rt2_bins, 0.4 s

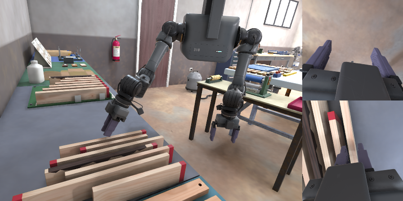R 627 -474 106, 24 -41 -88, -85 -52 1, 25. L 461 54 26, 0 0 -100, 0 -100 0, 94. Base. Camera 1244 -280 489, -93 -4 -35, -7 99 7

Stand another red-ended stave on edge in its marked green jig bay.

0 132 128 127 128 128 128 186 128 128 128 128 128 128 0 128 128 128
